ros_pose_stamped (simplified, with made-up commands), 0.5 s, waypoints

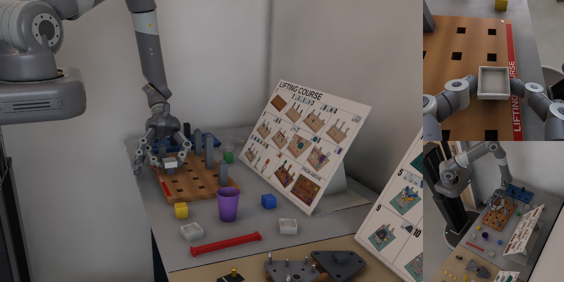R 384 104 853, -5 -78 -62, -100 4 3, 35, tips 0 -31 175, 30 94 176, 0 28 178, -30 95 176. Base. Camera 165 -952 1282, 30 90 -32, 95 -32 -1
pose: {position: {x: 0.3835, y: 0.1038, z: 0.8526}, orientation: {x: 0.627, y: -0.646, z: 0.293, w: 0.322}}
gripper: {position: 0.0352}
thumb: {thumb_x: 0.0000, thumb_y: -0.0306, thumb_z: 0.1754}
index: {index_x: 0.0303, index_y: 0.0942, index_z: 0.1759}
middle: {middle_x: 0.0000, middle_y: 0.0279, middle_z: 0.1777}
ring: {ring_x: -0.0303, ring_y: 0.0951, ring_z: 0.1762}
base: {forward: 0.0000, left: 0.0000, turn_left: 0.000}

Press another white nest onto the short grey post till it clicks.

pose: {position: {x: 0.3833, y: 0.1036, z: 0.8526}, orientation: {x: 0.627, y: -0.646, z: 0.292, w: 0.323}}
gripper: {position: 0.0506}
thumb: {thumb_x: 0.0000, thumb_y: -0.0387, thumb_z: 0.1754}
index: {index_x: 0.0303, index_y: 0.1162, index_z: 0.1630}
middle: {middle_x: 0.0000, middle_y: 0.0355, middle_z: 0.1777}
ring: {ring_x: -0.0303, ring_y: 0.1164, ring_z: 0.1635}
base: {forward: -0.0002, left: 0.0000, turn_left: 0.000}
